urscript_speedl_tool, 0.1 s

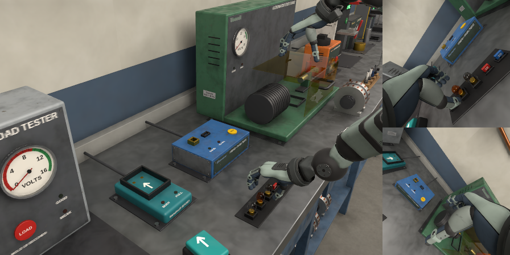R 290 246 860, 0 100 0, -78 0 63, 81, tips 13 -10 103, 18 89 104, 3 90 105, -11 90 102. L 182 534 647, -21 97 16, 75 26 -61, 46, tips 13 -10 105, 18 -69 106, 4 -69 105, -10 -69 102. Camera 1499, -1 48 88, 100 2 0

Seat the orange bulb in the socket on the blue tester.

speedl(in_tool([0.000, 0.004, 0.001, 0.00, 0.00, 0.00]), a=5) # right
rq_move(0) # right
set_thumb([0.000, 0.000, 0.000]) # right
set_index([0.000, 0.000, 0.000]) # right
set_middle([0.000, 0.000, 0.000]) # right
set_ring([0.000, 0.000, 0.000]) # right
speedl(in_tool([-0.001, -0.008, 0.070, 0.05, 0.05, -0.01]), a=5) # left
rq_move(169) # left
set_thumb([0.001, -0.035, 0.000]) # left
set_index([0.000, 0.037, 0.000]) # left
set_middle([0.000, 0.039, 0.000]) # left
set_ring([0.000, 0.039, 0.000]) # left
